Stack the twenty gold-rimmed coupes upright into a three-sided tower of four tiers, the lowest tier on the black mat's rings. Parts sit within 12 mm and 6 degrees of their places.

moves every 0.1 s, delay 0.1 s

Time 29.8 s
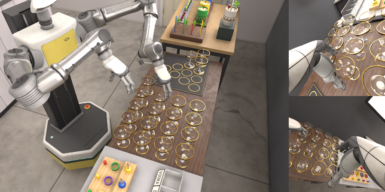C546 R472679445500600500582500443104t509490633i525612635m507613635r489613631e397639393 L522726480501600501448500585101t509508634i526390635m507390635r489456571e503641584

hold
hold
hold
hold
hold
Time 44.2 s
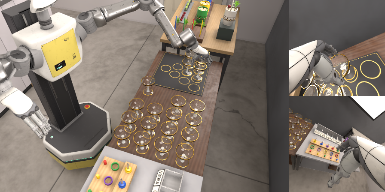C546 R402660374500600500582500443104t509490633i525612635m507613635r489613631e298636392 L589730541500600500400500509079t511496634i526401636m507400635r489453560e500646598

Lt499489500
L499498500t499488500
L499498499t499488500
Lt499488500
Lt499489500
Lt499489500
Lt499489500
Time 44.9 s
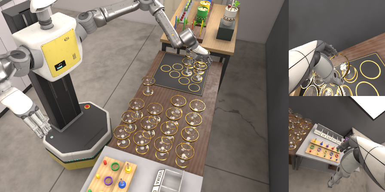C546 R402660374500600500582500443104t509490633i525612635m507613635r489613631e298636391 L589730541500600500400500509079t511496634i526401636m507400635r489453560e500646598

L498501501t499488500
L498505502t499488500
L498508502t499489500
L498509501t499489500
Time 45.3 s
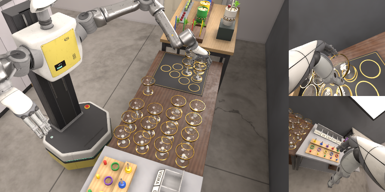C546 R402660374500600500582500443104t509490633i525612635m507613635r489613631e298636391 L588731541500600500400500509079t511496634i526401636m507400635r489453560e500646598

L499507501t499494500i500503500m500503500
L499505501t500499500i500499500m500500501
Lt500501500m500499500
Li500499500m500499500
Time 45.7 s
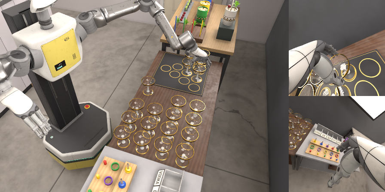C546 R402660374500600500582500443104t509490633i525612635m507613635r489613631e298636391 L588734541500600500400500509081t511497634i526401635m507400636r489453560e500648598

L499500501t500501500i500499500
Lt500501500i500498500m500499500
Lt499505500i500495500m500495500
L499498500t499506500i500495500m500494500r500502505
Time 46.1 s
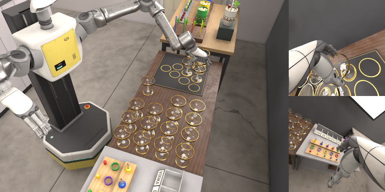C546 R402660374500600500582500443104t509490633i525612635m507613635r489613631e298636391 L588735541500600500400500509084t511499634i526399636m507399635r489453560e500648598

L500492500m500496500r500503507
L500484500t500501500m499500500r500502508
L497472500t500503500i500497500m499497500r500501506
L491462499499502500500t499504500i500496500m500496500e493482507
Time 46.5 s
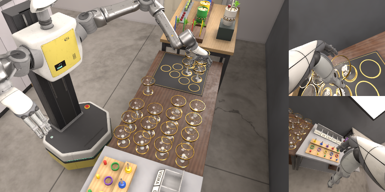C546 R402660374500600500582500443104t509490633i525612635m507613635r489613631e298636391 L588730541500600500400500509094t510504634i526394635m507394635r489456568e500647598

L480463495500508500500m500496500r500500502e489480513
L468473490500514500500t500501500r500500501e488485517
L462486488500517500500r500500501e488491519
L462496488500518501500
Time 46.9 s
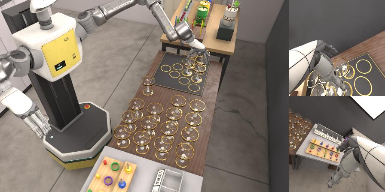C546 R402660374500600500582500443104t509490633i525612635m507613635r489613631e298636391 L579717538501600500402501522102t509508634i526390635m507390636r489456571e495640605

L463502489500519501500
L464504489500520501500
L465505490500520501500
L466505490499519501500
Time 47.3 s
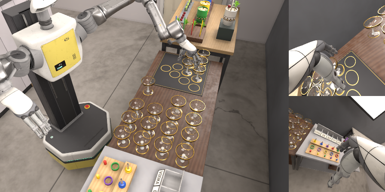C546 R402660374500600500582500443104t509490633i525612635m507613635r489613631e299636391 L564718533500600500412500548101t509508634i526390635m507390636r489456571e491638612

L467505490499519501500
L467505490500519501500
L468504490500519501500
L468504490500519501500e497494502
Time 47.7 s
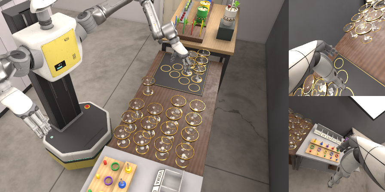C546 R402660374500600500582500443104t509490633i525612635m507613635r489613631e299636391 L550720529500600500429500570101t509508634i526390635m507390636r489456571e488639617

L468504490500519500500
L468504490500519500500
L467505491500519501500
L467504491500519501500
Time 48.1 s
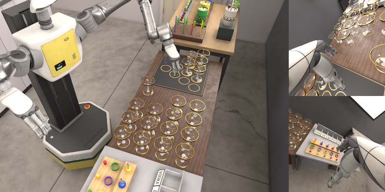C546 R402660374500600500582500443104t509490633i525612635m507613635r489613631e299636391 L537722524500600500451500587101t509508634i526390635m507390636r489456571e487637618

L467504490499519501500
L466504489499519501500
L464505489500519501500
L463505489500519500500
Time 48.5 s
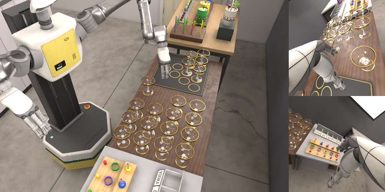C546 R402660374500600500582500443104t509490633i525612635m507613635r489613631e299636391 L523724519500600500477500597101t509508634i526390635m507390636r489456571e486636618

L462505488500518500500e506496488
L461506488500517501500
L468506490500514501500
L479506494500509501500
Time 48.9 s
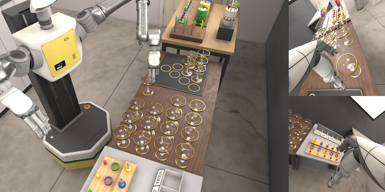C546 R402660374500600500582500443104t509490633i525612635m507613635r489613631e299636391 L508727514500600500503500600101t509508634i526390635m507390636r489456571e488635614

L490504497
hold
L499500501500500500500
hold
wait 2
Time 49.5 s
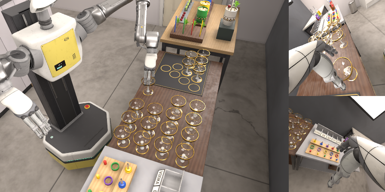C546 R402660374500600500582500443104t509490633i525612635m507613635r489613631e298636391 L504728513500600500508500600101t509508634i526390635m507390636r489456571e490636613

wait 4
L500506501
L500512501t500498500i500502500m500501500
L500515501t501495500i500505500m500505500
L500514501t501492500i500508500m500508500
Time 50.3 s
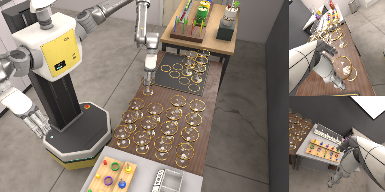C546 R402660374500600500582500443104t509490633i525612635m507613635r489613631e298636391 L504731513499600500508500600100t509507634i526391636m507390636r489456571e490637612

L499511501t502490500i500510500m500510500
L499506501499500499500t502490500i500510500m500511500
L499503501t500499500i499500500m500501500
Lt500496501i499500501m500500499r500500499
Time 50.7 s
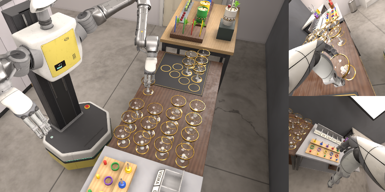C546 R402660374500600500582500443104t509490633i525612635m507613635r489613631e298636391 L504735513500600500508500600081t511497634i526401635m507400635r489456571e492639611

Lt500490501i499502501m500502500r500500497
Lt500488501i500505501m500504500
L500498501t500488500i500506500m500506500r500500497
L500492502t500489500r500500497
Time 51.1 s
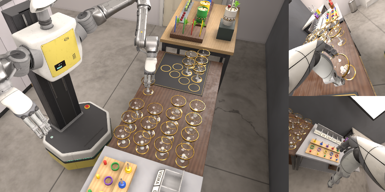C546 R402660374500600500582500443104t509490633i525612635m507613635r489613631e298636391 L504736513500600500508500600080t511496634i525400636m507400635r489456569e492639611

L502485506t500489500i500506500m500507500r500500497
L508480520501501500500t500489500r500500497
L515478535t500489500r500499497
L521482545t500489500m500506500r500499497
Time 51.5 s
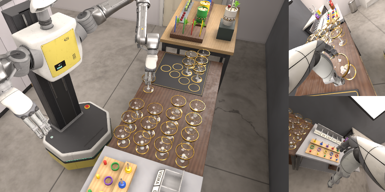C546 R402660374500600500582500443104t509490633i525612635m507613635r489613631e298636391 L506731516500600500509500600079t511496634i526401636m507400635r489456565e489637615

L525488549500501500500t500489500r500499497
L529493550t500488500
L532495549501501501500t500488500r500499498
L534497547501501501500t500488500
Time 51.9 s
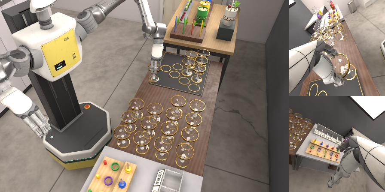C546 R402660374501600500582500443104t509490633i525612635m507613635r489613631e298636391 L516726536501600500510500600079t511496634i526401636m507400635r489455562e479638628

L536499545501502500500t500489500i499506500r500498499
L539500544t500489500e503500497
L541501542500501500500t500488500e509500491
L543501539t500488500
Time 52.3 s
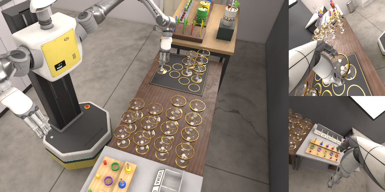C546 R402660374500600500582500443104t509490633i525612635m507613635r489613631e298636391 L531725555500600500512500599079t511496634i526401636m507401635r489453560e476639631

L544503536501501500500t500488501
L543504532t500488501
L541505528t500488500
L530507520501501499500t500488500
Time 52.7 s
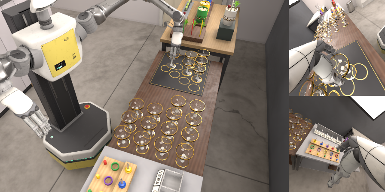C546 R402660374500600500582500443104t509490633i525612635m507613635r489613631e298636391 L549727570499600499513501599079t511496634i526401636m507401635r489453560e483641624

L518507512t500488500
L508503505t500488500
L501500502t500488500
Lt500488500
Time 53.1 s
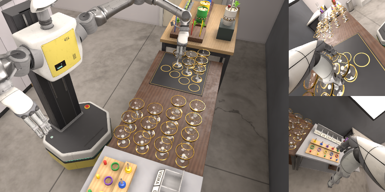C546 R402660374500600500582500443104t509490633i525612635m507613635r489613631e298636391 L559729577500600500514500599079t511496634i526401635m507401635r489453560e489645619

Lt500488500
Lt500488500
Lt500488500
Lt500488500
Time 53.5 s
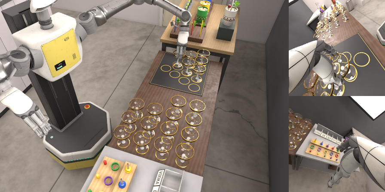C546 R402660374500600500582500443104t509490633i525612635m507613635r489613631e298636391 L559730577500600500514500599079t511496634i526401635m507401635r489453560e489645619

L499498500t500488500
Lt500488500
Lt500488500
Lt500488500
Lt500488500
L499501500500499499500t500488500
L498506500499499497500t500488501
L498509501498500497500t500488501
L498509501t500488500
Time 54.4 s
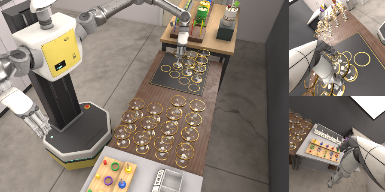C546 R402660374500600500582500443104t509490633i525612635m507613635r489613631e298636391 L559731576502600500513500599079t511496634i526401635m507401635r489453560e488645620

L499507501499500499500t500494500i500503500m500503500
L499505500t500500499i500501500m500501500
Lt500501500i500499500m500499500
hold
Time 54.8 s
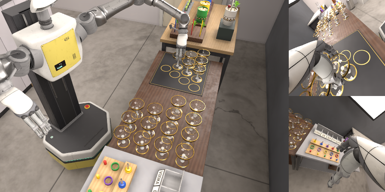C546 R402660374500600500582500443104t509490633i525612635m507613635r489613631e298636391 L559735577504600498514501599080t511497634i526401635m507400635r489453560e488647620

L499499500t500500501i500498500m500498500
Lt500501500
Lt499505500i500495500m500495500
Lt499506500i500495500r500502505
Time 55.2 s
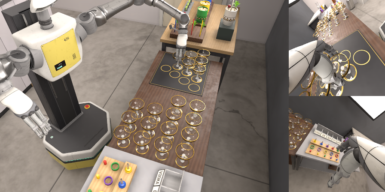C546 R402660374500600500582500443104t509490633i525612635m507613635r489613631e298636391 L559735577504600498514501599083t511498634i526399635m507398635r489453560e488647620

L499493500501500500500m500496500
L500485500501500501500r500501506
L498472497501500502500t499503500i500496500m500496500r500501506
L496461494501499503500t499504500i500496500m500496500r500501505
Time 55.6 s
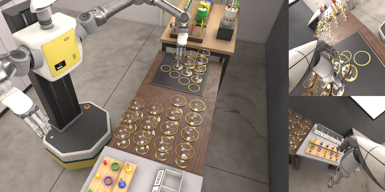C546 R402660374500600500582500443104t509490633i525612635m507613635r489613631e298636391 L559731576503600499514501599094t510504634i526394635m507394635r489455566e488646620

L487461482501497502500r500501504
L479470469501496501500r500501502
L472483459500495500500
L469493454500494500500
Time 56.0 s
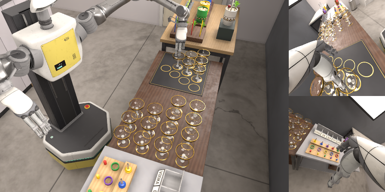C546 R402660374500600500582500443104t509490633i525612635m507613635r489613631e298636391 L553717567500600501509499600101t509508634i526390635m507390635r489456571e483641624

L468500452500493500500e495493502
L468502452499492500500e498493499
L467503452499492500500e501494496
L467504453499492500500
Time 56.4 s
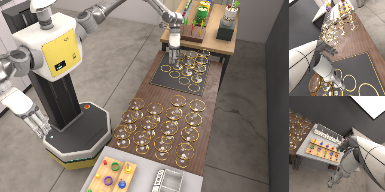C546 R402660374500600500582500443104t509490633i525612635m507613635r489613631e299636391 L540717546500600501498499600102t509508634i526390635m507390635r489457571e481638626

L468504453499492500500
L468504453499491500500
L468504452499491500500
L468504452499491500500e515495477
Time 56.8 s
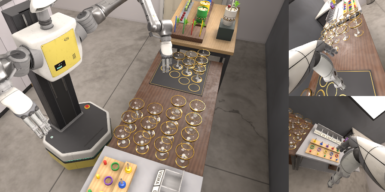C546 R402660374500600500582500443104t509490633i525612635m507613635r489613631e299636391 L527719526500600501486499599102t509508634i526390635m507390635r489457571e483636622

L468504452499491500500e518497472
L468504452499491500500
L468505453499492500500
L468505453499492499500
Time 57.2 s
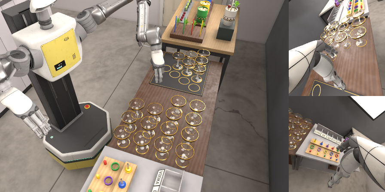C546 R402660374500600500582500443104t509490633i525612635m507613635r489613631e299636391 L514720505500600501473499596102t509508634i526390635m507390635r489457571e490635611

L469504453499492499500
L469504452499491500500e522513452
L469505452499492500500e520511447
L469504452499493500500
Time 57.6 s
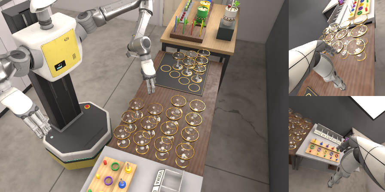C546 R402660374500600500582500443104t509490633i525612635m507613635r489613631e298636391 L501722485500600501462499592102t509508634i526390635m507390635r489457571e500640595

L470505455500493500500
L472507459500494500500
L479509470499496500500
L488511484
